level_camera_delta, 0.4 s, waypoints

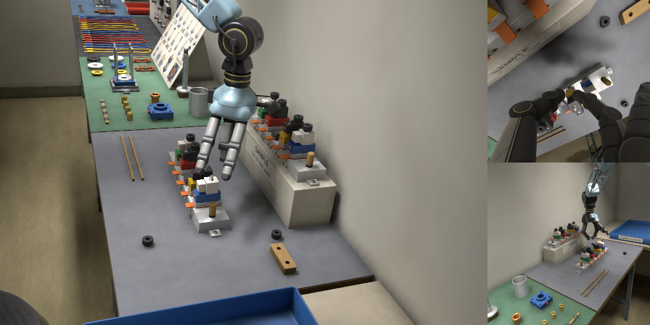R 14 541 1045, -1 100 -2, -28 -3 -96, 12, tips 0 -19 176, 30 124 158, 0 17 178, -30 125 157. Camera 681, 4 47 88, 100 -9 0

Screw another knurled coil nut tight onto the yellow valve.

R558517438500416499500t500500500i500502498m500500500r500500500
